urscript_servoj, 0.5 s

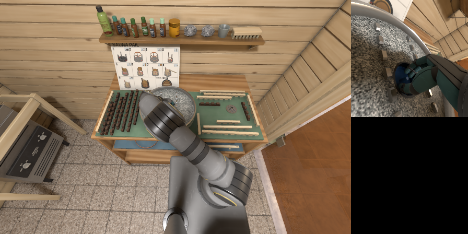R joints -62 54 -28 85 -20 53 108, 481 225 44, -1 -5 -100, 61 -79 4, 26, tips 13 20 105, 20 59 105, 5 58 105. Torso joints 522. Base. Head 2 58. Camera 8 162 719, 52 2 -85, 3 -100 0
servoj([-1.0776, 0.9472, -0.4914, 1.4768, -0.3526, 0.9221, 1.8887])
rq_move(174)
set_thumb([0.013, 0.020, 0.105])
set_index([0.020, 0.059, 0.105])
set_middle([0.005, 0.058, 0.105])
set_torso([0.522])
set_base([0.000, 0.000, 0.0000])
set_head([0.0321, 1.0180])

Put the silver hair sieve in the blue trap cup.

servoj([-1.0908, 0.7460, -0.5364, 1.5503, -0.3873, 1.0066, 1.7951])
rq_move(175)
set_base([0.000, 0.000, 0.0004])
